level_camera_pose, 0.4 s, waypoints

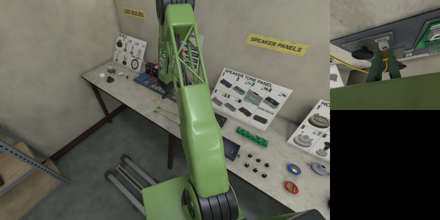R 89 748 860, 35 82 46, -80 0 61, 15. Base. Camera 785, 0 74 68, 100 0 0
R522687465535582546420500561015 B500500500

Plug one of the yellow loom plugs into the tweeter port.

R522690465535582545420501561000
